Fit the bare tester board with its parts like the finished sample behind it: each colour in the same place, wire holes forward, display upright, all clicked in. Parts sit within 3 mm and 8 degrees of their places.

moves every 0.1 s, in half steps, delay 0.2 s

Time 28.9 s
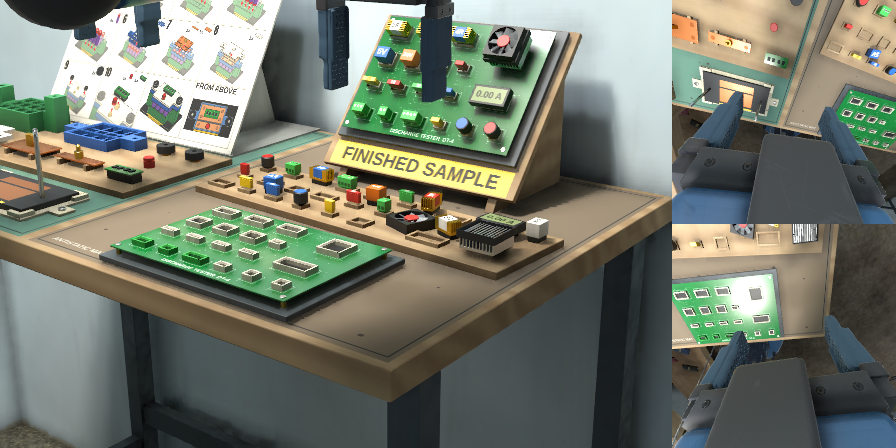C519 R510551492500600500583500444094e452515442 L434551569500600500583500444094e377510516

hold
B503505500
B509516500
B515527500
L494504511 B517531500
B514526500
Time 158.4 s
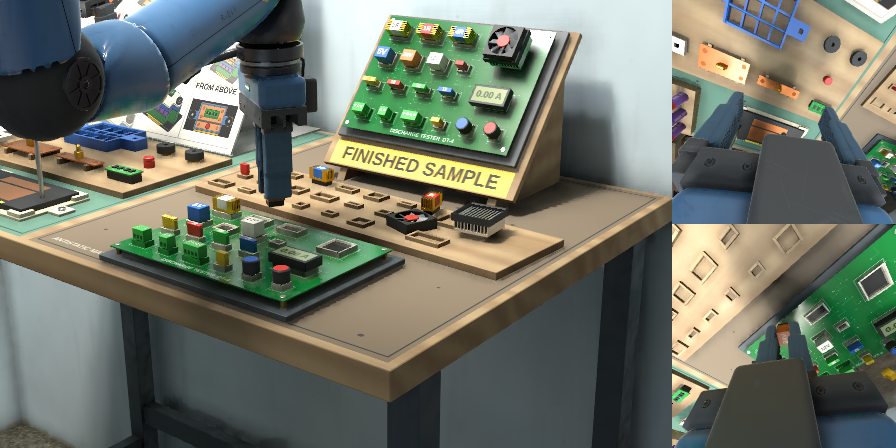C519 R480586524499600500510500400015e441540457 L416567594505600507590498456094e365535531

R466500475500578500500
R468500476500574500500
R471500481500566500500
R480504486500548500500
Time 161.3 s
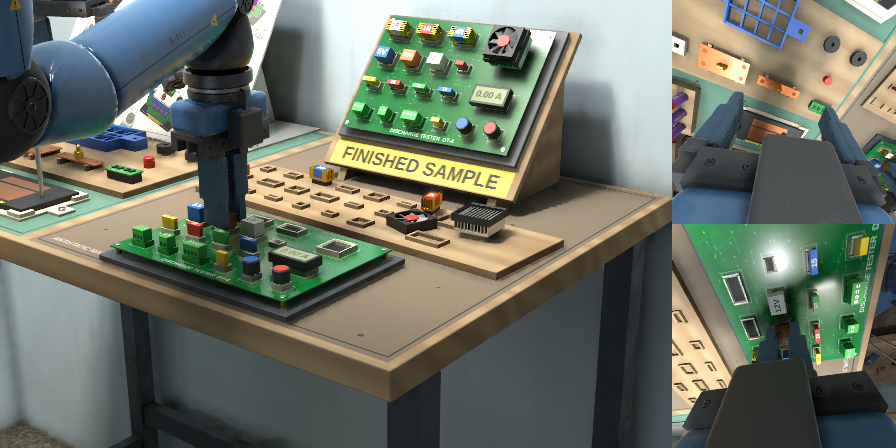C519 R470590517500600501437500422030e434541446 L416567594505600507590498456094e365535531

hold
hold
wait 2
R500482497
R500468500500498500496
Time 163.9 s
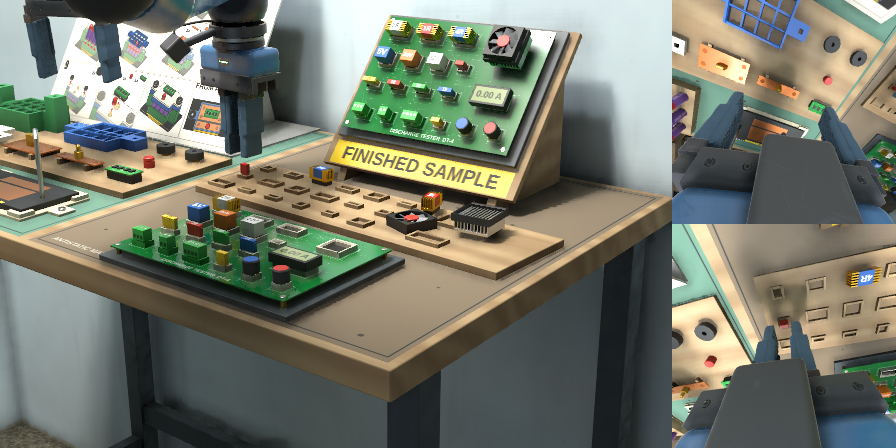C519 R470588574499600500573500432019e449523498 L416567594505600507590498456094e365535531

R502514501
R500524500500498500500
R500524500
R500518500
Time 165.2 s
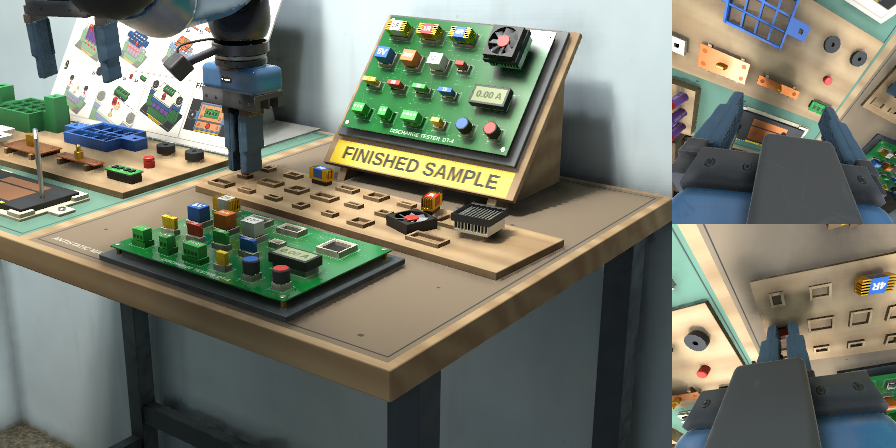C519 R470593575499600500574500433011e449522499 L416567594505600507590498456094e365535531

hold
R498482499
R500462497
R503456484
R507460467
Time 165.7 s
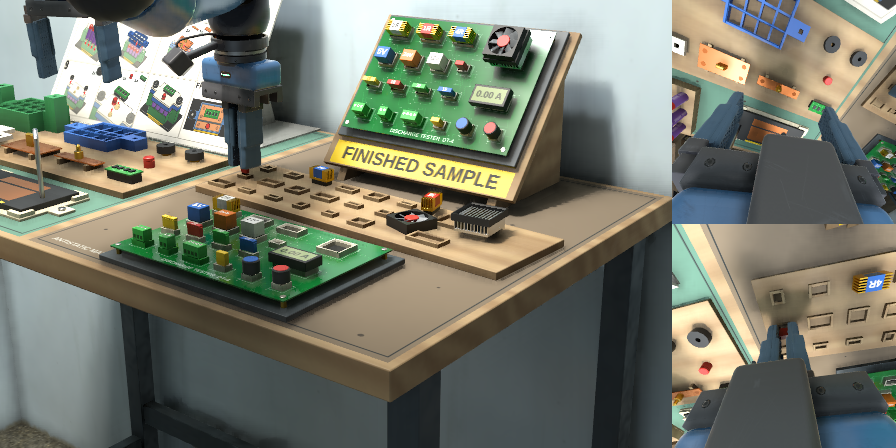C519 R470589575499600500574500433011e449523498 L416567594505600507590498456094e365535531

R512476442
R517492420500498500500
R520500407
R519502402498498499500
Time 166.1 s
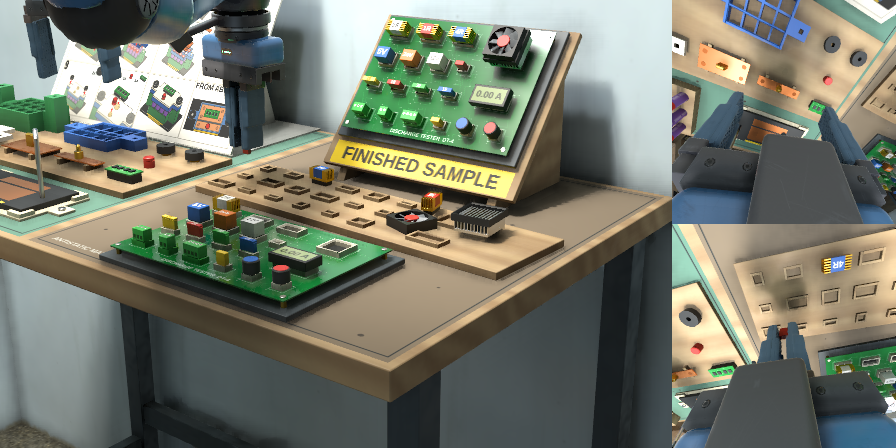C519 R473583563500600501574501433011e448530487 L416567594505600507590498456094e365535531

R519502402497496500500
R521502403
R521502403500498500500
R519502402
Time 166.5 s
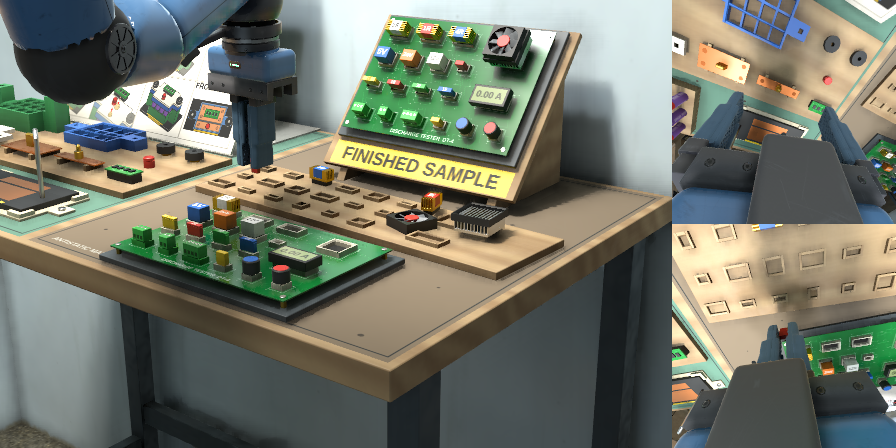C519 R477583541499600500576501435011e445537470 L416567594505600507590498456094e365535531

R521500403498498499500
R521500403497496500500
R517500410
R515502422498498499500
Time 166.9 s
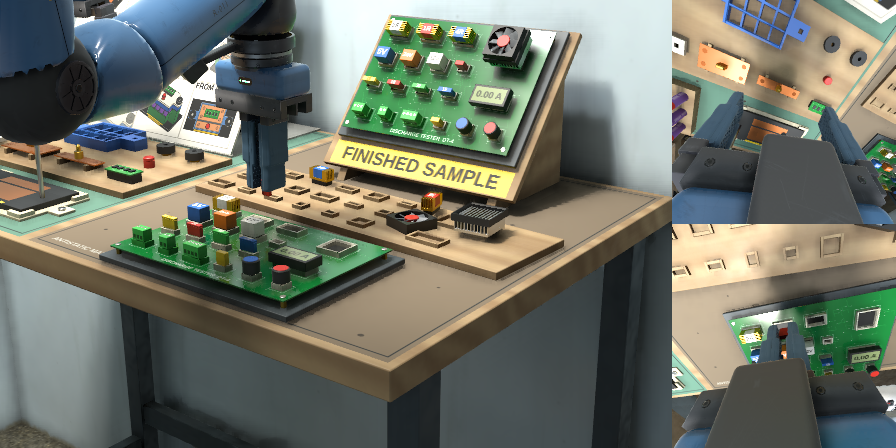C519 R482583517499600500577501436011e439541454 L416567594505600507590498456094e365535531

R513508443
R508516465
R503520484
R501518496
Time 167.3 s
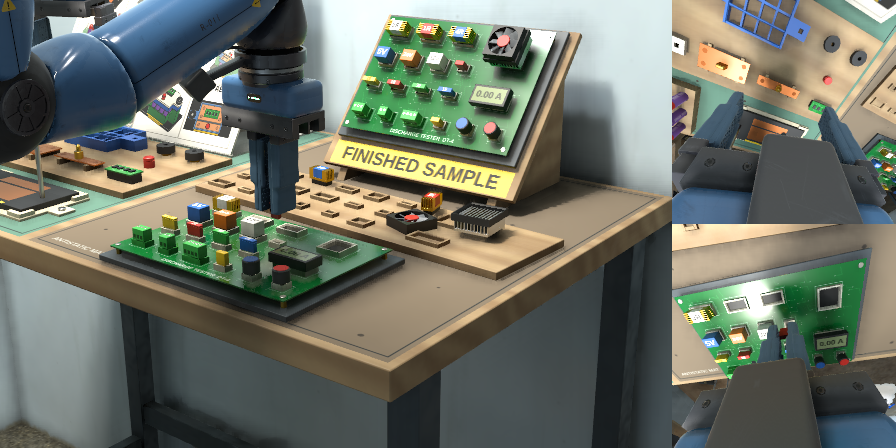C519 R484586506500600500578500437011e434541446 L416566594505600507590498456094e365535531

R500510500
hold
hold
hold
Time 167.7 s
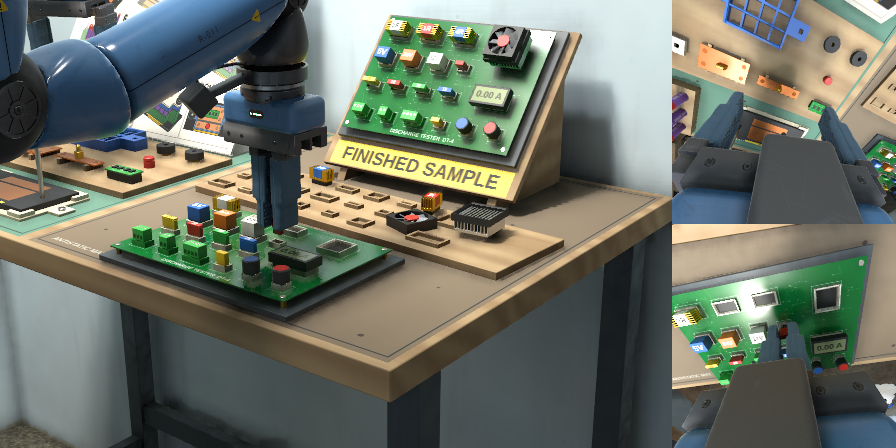C519 R484588506500600500578500437011e434541446 L416567594505600507590498456094e365535531

R498506499
R500512497
R500518497
R500520500
R500512500
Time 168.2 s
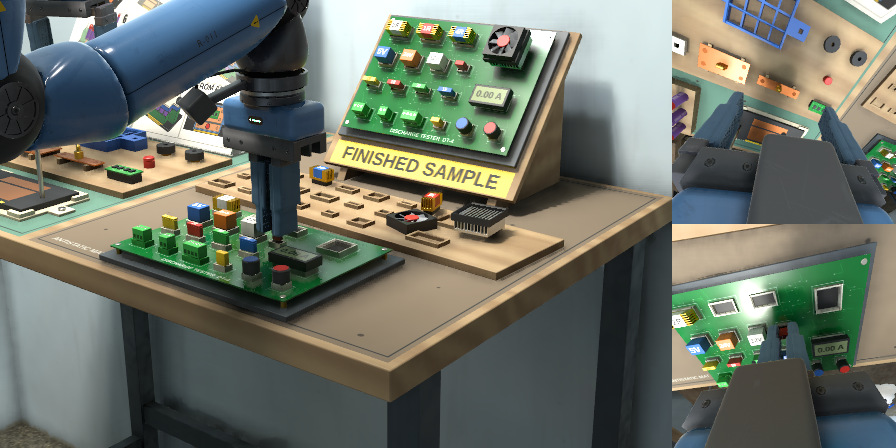C519 R484590506500600500578500437011e433541445 L416567594505600507590498456094e365535531

hold
hold
hold
R500502500
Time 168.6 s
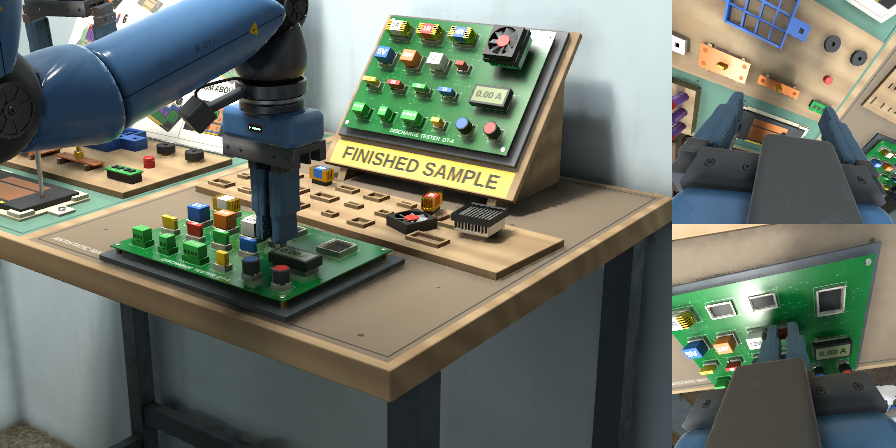C519 R484591506500600500578500437011e433541445 L416566594506600507590498456094e365535531

R500498500
hold
hold
hold
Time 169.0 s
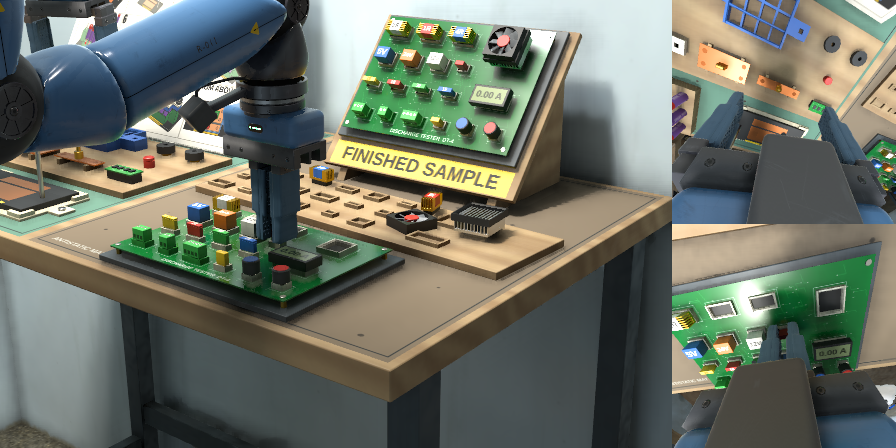C519 R484591506500600500578500437011e433541445 L416567594505600507590498456094e365535531

hold
hold
R500498500500500500515
R500498500500500500508
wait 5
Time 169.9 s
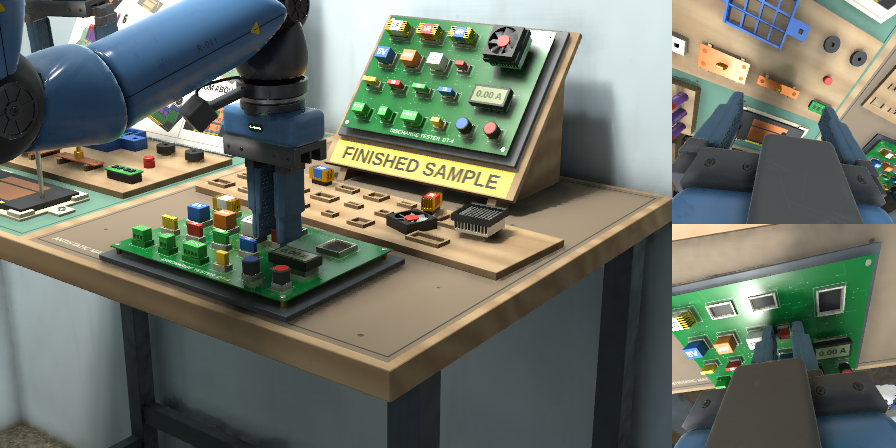C519 R484591506500600500578500437019e433541445 L416567594505600507590498456094e365535531

hold
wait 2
R498484499
R500470500500498500503
R511478509
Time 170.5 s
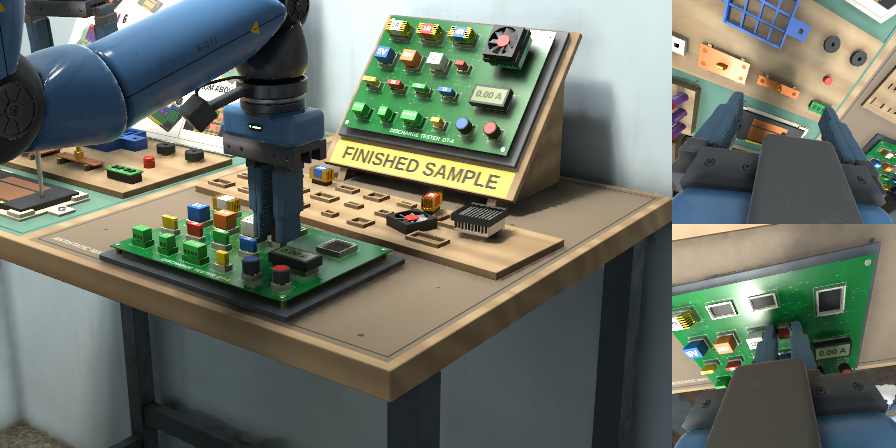C519 R484588506500600500578500437019e433541445 L416567594505600507590498456094e365535531

R524494518500498500500
R541500532500494500500
R557500544500492500500
R566500549500492500500
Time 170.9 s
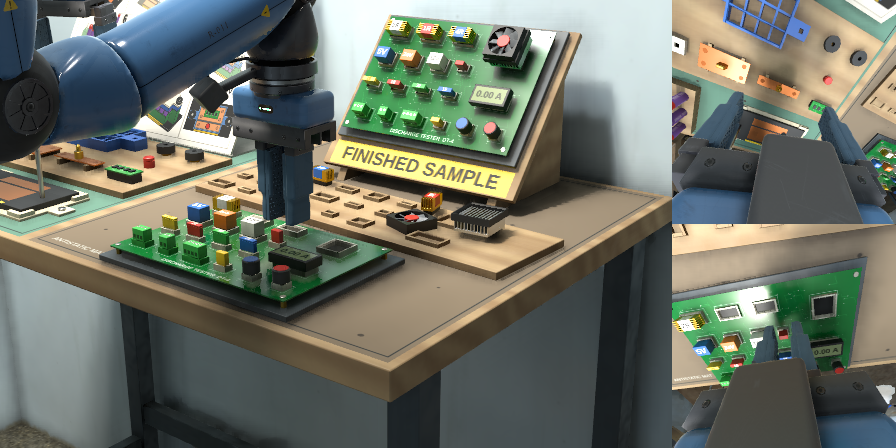C519 R491587511500600500580500440022e438541450 L416566594505600507590498456094e365535531

R569500552500490500500
R570498553500490500500
R569498552500490500500
R567498553501490498500
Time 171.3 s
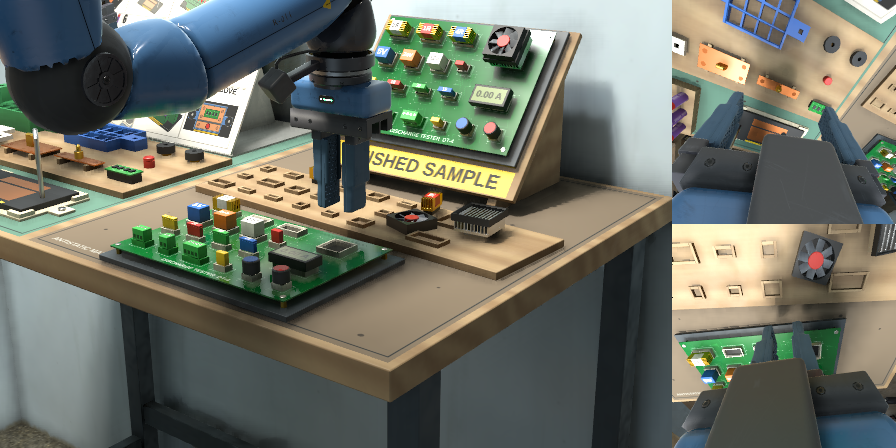C519 R506587523499600499584501446022e451538464 L416567594505600507590498456094e365535531

R567498553501490498500
R564498548501492498500
R556498542501494498500
R540500530500494500500
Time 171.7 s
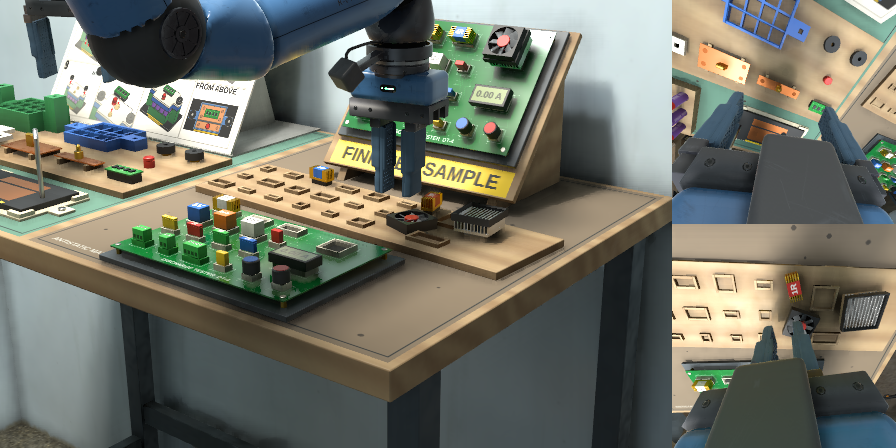C519 R519587533499600500587501451022e464530476 L416567594505600507590498456094e365535531

R523500519
R509500508
hold
hold
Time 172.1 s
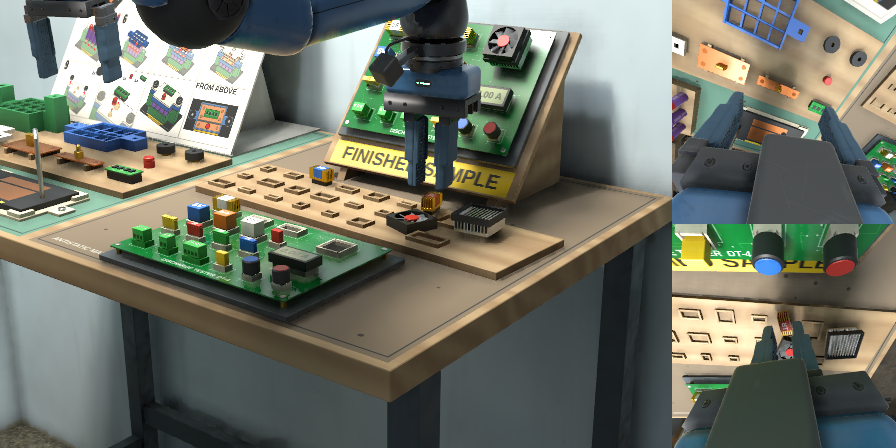C519 R526587538499600499589501454022e470526481 L416567594505600507590498456094e365535531

R502514501501496498500
R503528503503494497500
R502526501
R500518500
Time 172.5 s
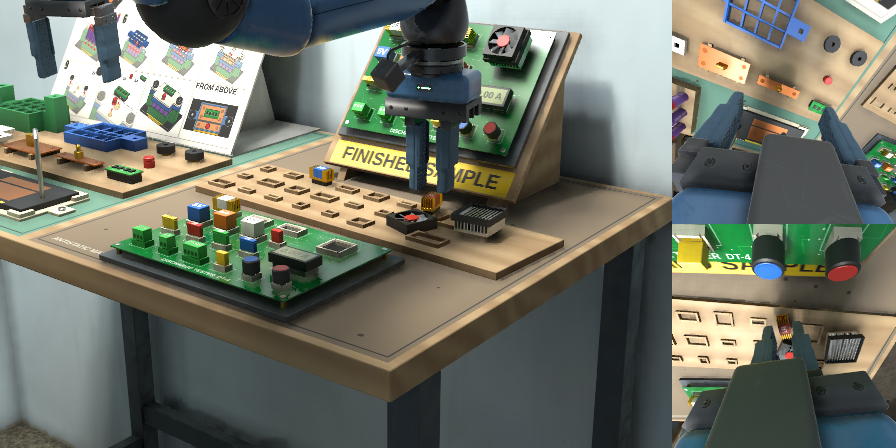C519 R526590538500600500590500456022e469526481 L416567594505600507590498456094e365535531

R498508499
R498502499
hold
R500500500500500500478
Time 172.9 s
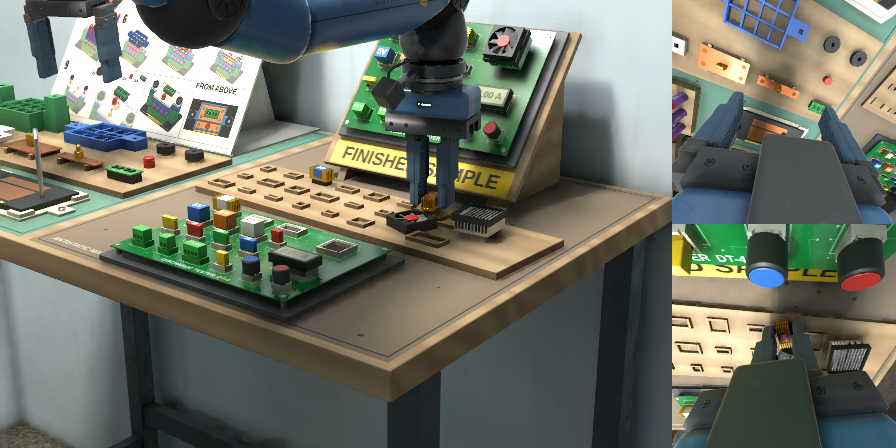C519 R526593538500600501590500456022e469526481 L416567594505600507590498456094e365535531

hold
hold
R500498500
hold
hold
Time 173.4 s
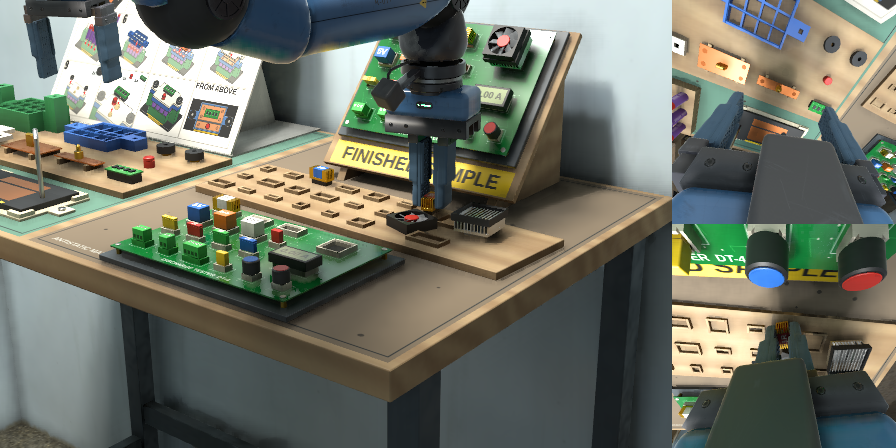C519 R526593538500600501590500456013e469526481 L416567594505600507590498456094e365535531

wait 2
R500482500
R498464499500502500500
R488470495500512500500
R475484492500524500500
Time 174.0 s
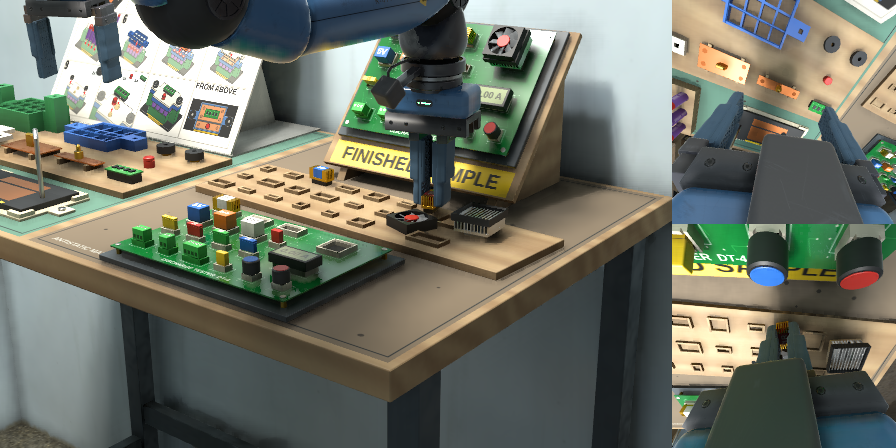C519 R526590538501600501590500456013e469526481 L416567594505600507590498456094e365535531

R459494487500542500500
R446498484500558500500
R437500482499566502500
R433500481499570502500
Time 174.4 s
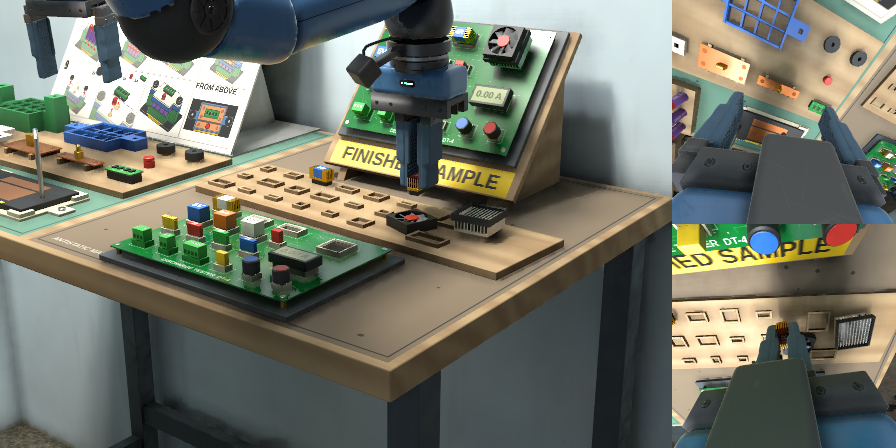C519 R519587536501600501576500435013e462531476 L416567594505600507590498456094e365535531

R434500479500572500500
R434500479502574501500
R433500481502574501500
R431502479500572500500
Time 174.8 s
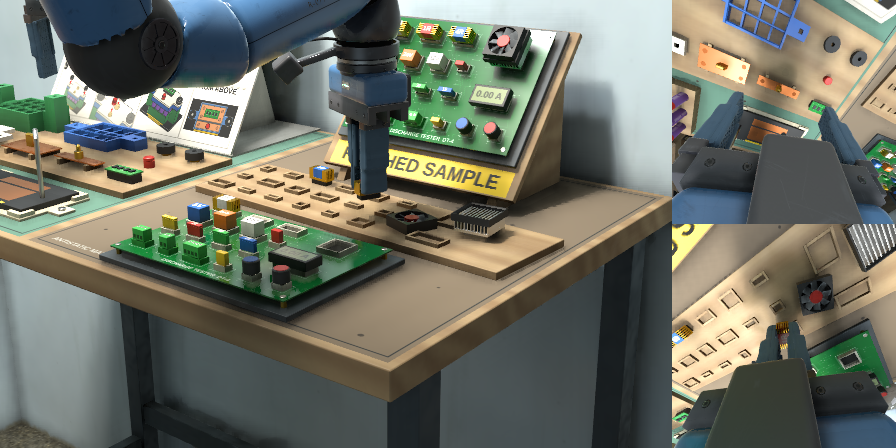C519 R504587531501600500531500405013e452536469 L416567594505600507590498456094e365535531

R431502479500572500500
R434500479500572503500
R440498481500568503500
R446500484500560500500
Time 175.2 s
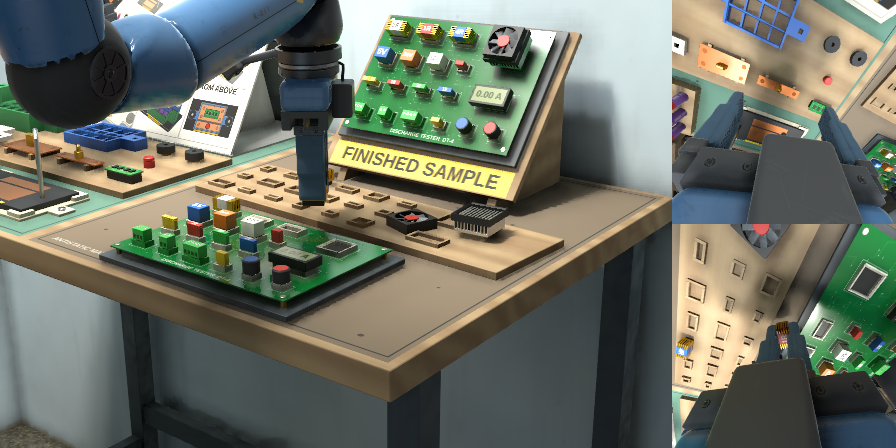C519 R487587526501600500469500405013e443539460 L416567594505600507590498456094e365535531

R461502488500544500500
R475504492500526500500
R490502497500512500500
hold
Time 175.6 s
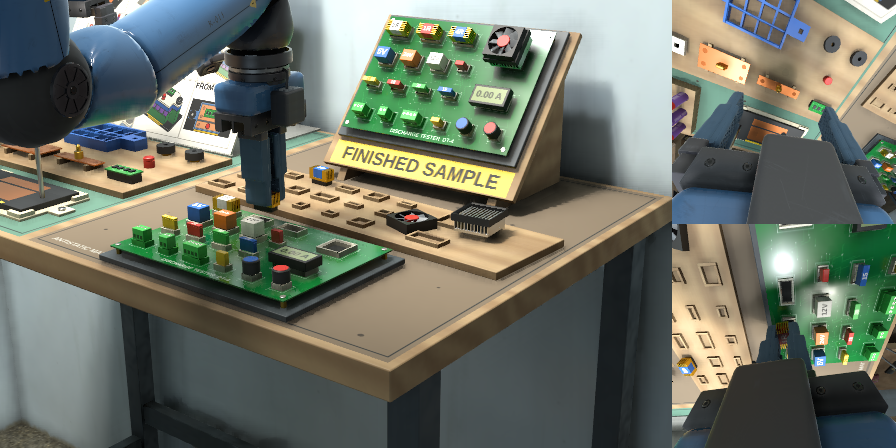C519 R478587524501600500439500421013e439541455 L416567594505600507590498456094e365535531

R500500500
hold
hold
R500504500500500503500
R499512502
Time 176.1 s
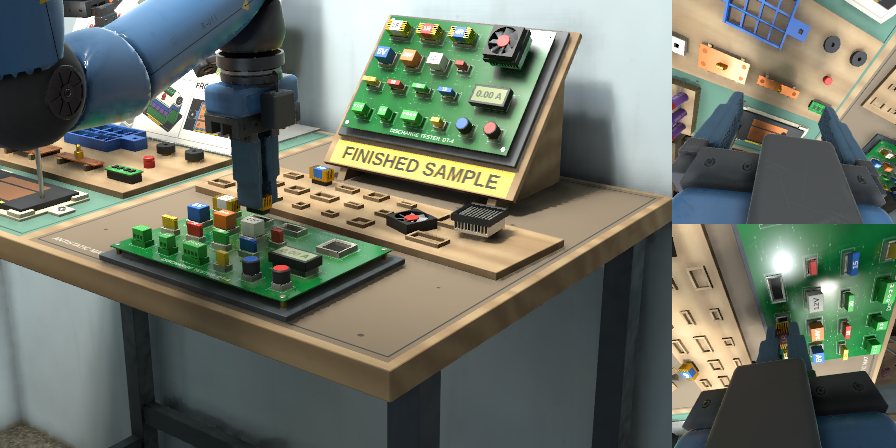C519 R478587524501600500437500422013e439541455 L416567594505600507590498456094e365535531

R499518502
R500518500
R498512499
hold
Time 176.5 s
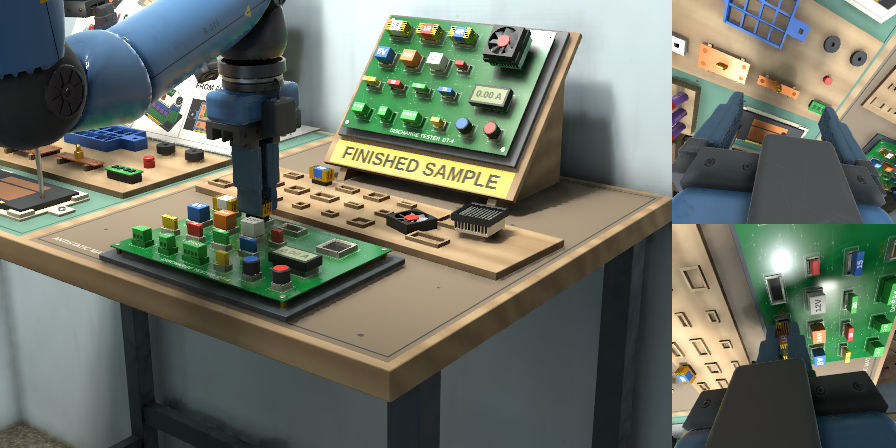C519 R478591524500600500437499422013e439541455 L416567594505600507590498456094e365535531

R498504499502500501500
hold
hold
R499502502
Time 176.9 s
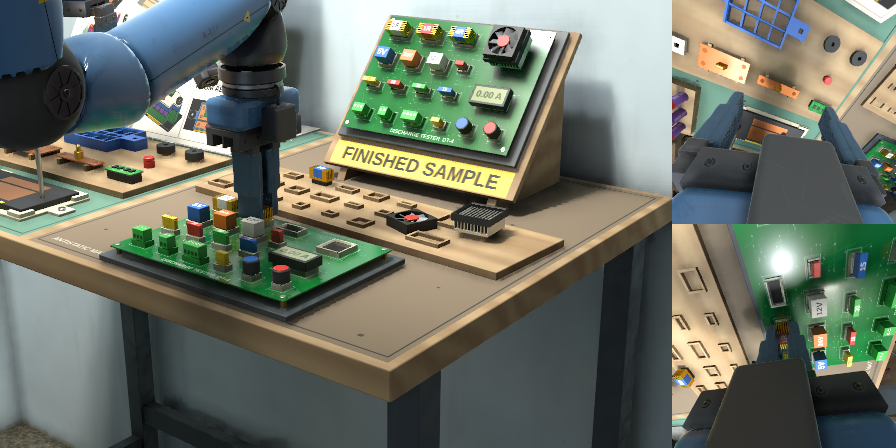C519 R478591524500600500437500422013e439541454 L416567594505600507590498456094e365535531

R499498502
hold
hold
hold
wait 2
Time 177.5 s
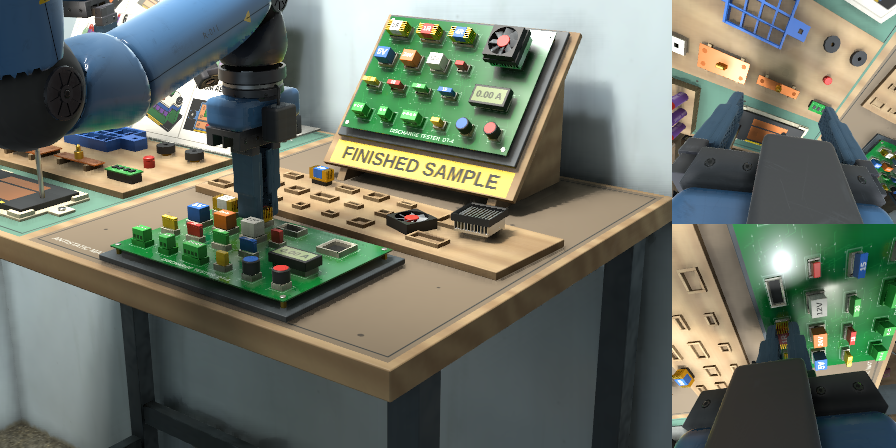C519 R478591524500600500437500422013e439541454 L416567594505600507590498456094e365535531

R499498502502500501515
R499498502502500501508
hold
hold
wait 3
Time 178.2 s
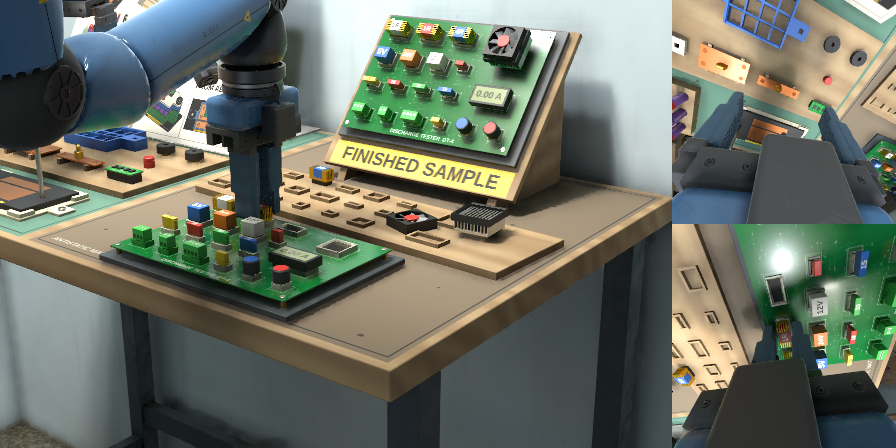C519 R478591524500600500437500422021e439541455 L416567594505600507590498456094e365535531

hold
R500482497
R500468500
R506476515498502499500
R511492530
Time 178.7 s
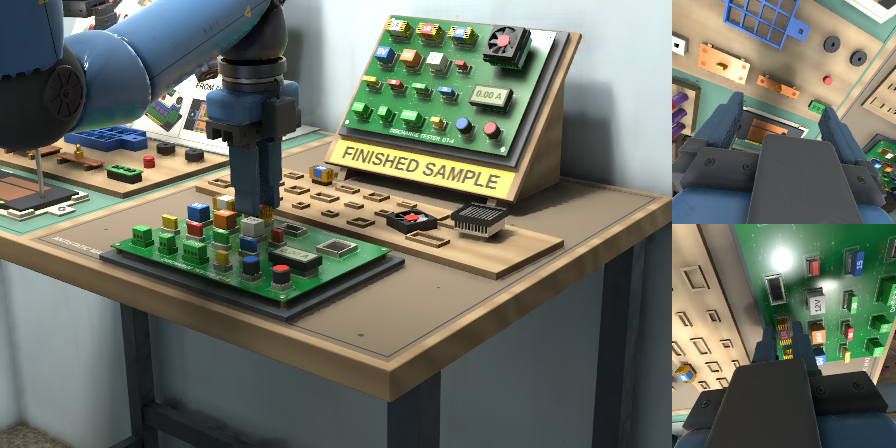C519 R478587524500600501437500422021e439541455 L416567594505600507590498456094e365535531

R519500552499502502500
R526500571500504500500
R530498582500504500500
R532498587502504501500
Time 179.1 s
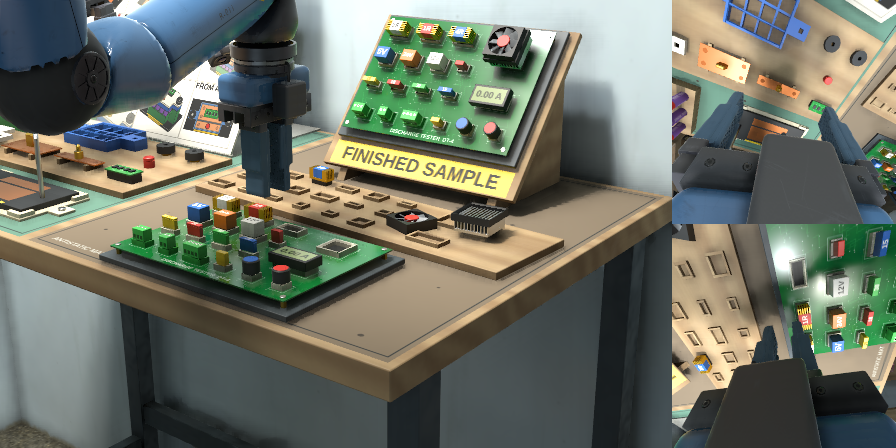C519 R482586535500600500436500424021e445538465 L416566594505600507590498456094e365535531

R534498588503506500500
R532498587501506498500
R529498581
R526498571501504498500
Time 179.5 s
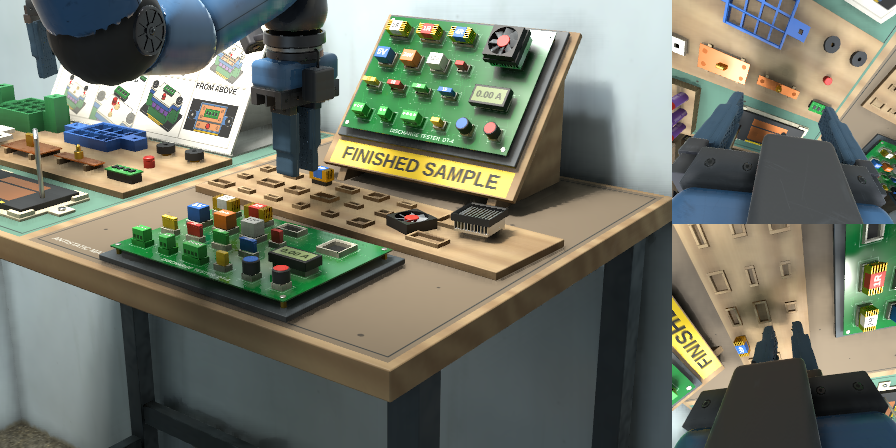C519 R490586556499600500432499426021e453531483 L416567594505600507590498456094e365535531

R519502552
R513506531
R507504514
hold
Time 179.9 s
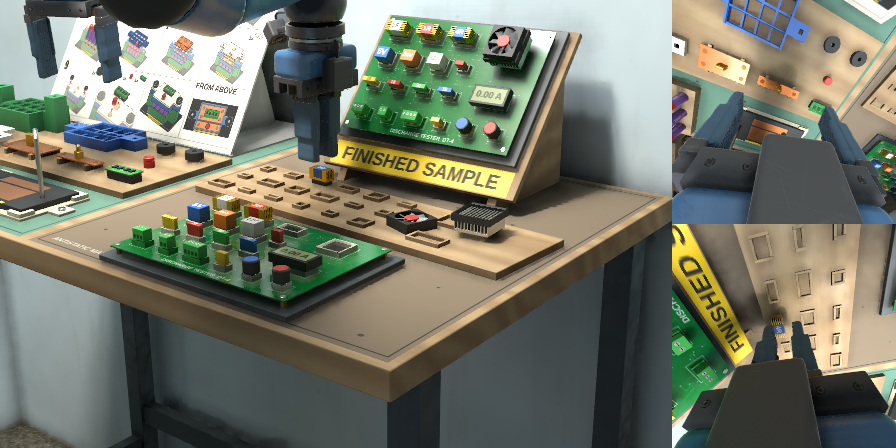C519 R494587566500600500431500427021e458522495 L416567594505600507590498456094e365535531

hold
R498514499
R500528500
R500526500
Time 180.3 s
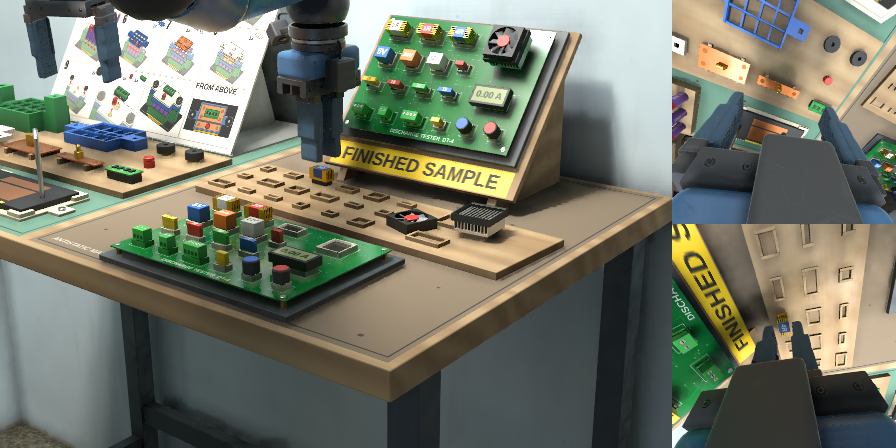C519 R494589567500600500431500427021e459522495 L416567594505600507590498456094e365535531

R500518500
R498510499
hold
hold
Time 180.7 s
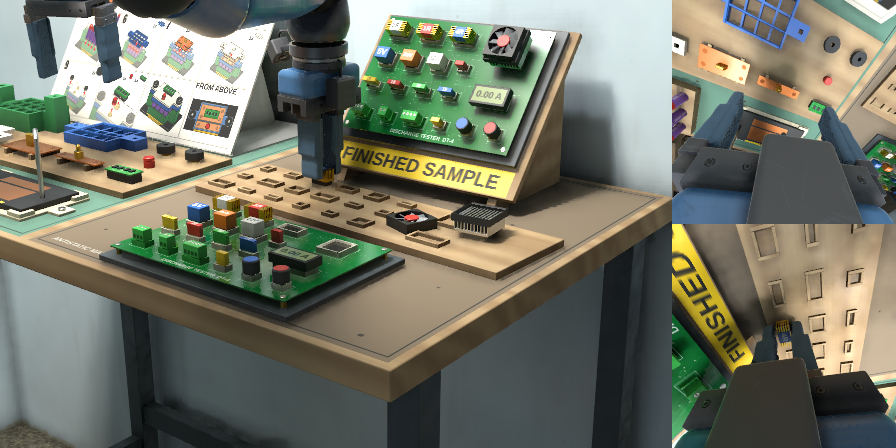C519 R494593567500600500431500427021e459521496 L416567594505600507590498456094e365535531

R500498500500500500479
hold
hold
hold
hold
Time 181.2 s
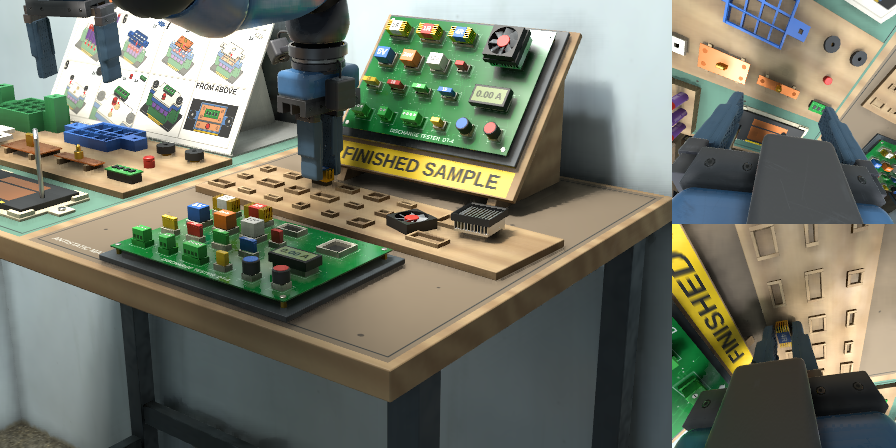C519 R494593567500600500431500427017e459522496 L416567594505600507590498456094e365535531

hold
hold
hold
R500482500
R500464497500498500500
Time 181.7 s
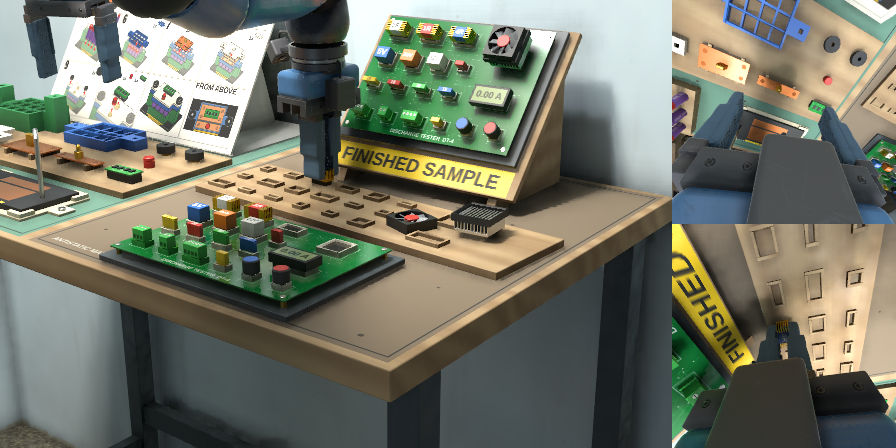C519 R494592567500600500431500427013e459521496 L416567594505600507590498456094e365535531

R499468492500488500500
R497480485499472502500
R496488476499452502500
R495496465500436500500
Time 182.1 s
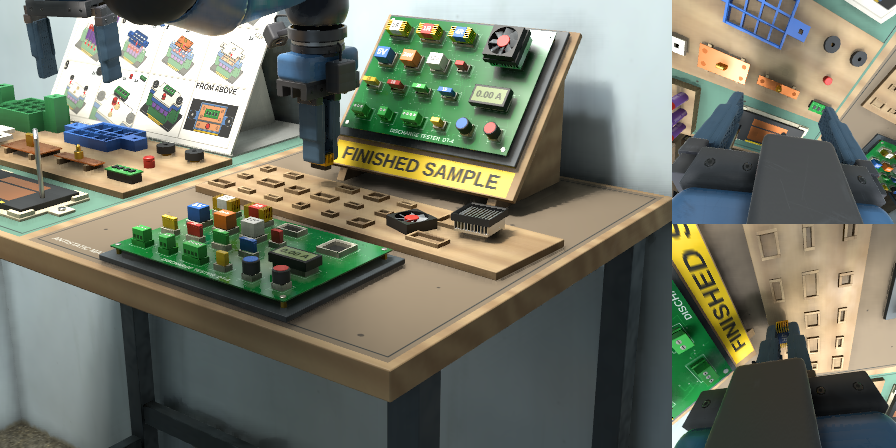C519 R494586564500600500444500417013e458523494 L416567594505600507590498456094e365535531

R493500458500428500500
R495500456500422500500
R495500456500420500500
R493500455498420499500
